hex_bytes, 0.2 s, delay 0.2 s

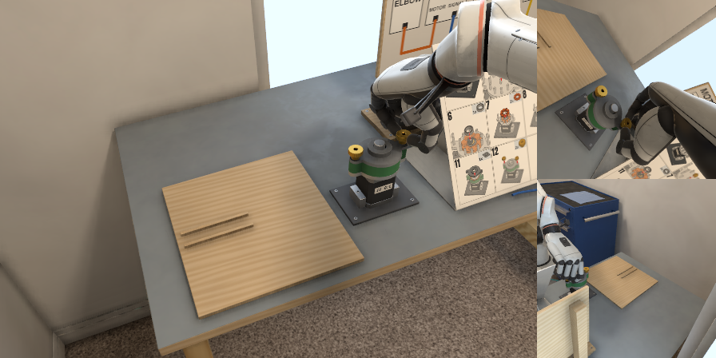R 212 512 650, 22 97 13, -53 0 85, 6, tips 24 46 154, 25 86 156, 9 62 95, -14 58 86, -30 58 77. Camera 635, -5 67 74, 100 7 0

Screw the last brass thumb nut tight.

8007EF7F98A8802A45FFF8017D380F7FB82881180080E7EE8018027EF7F980A7E5
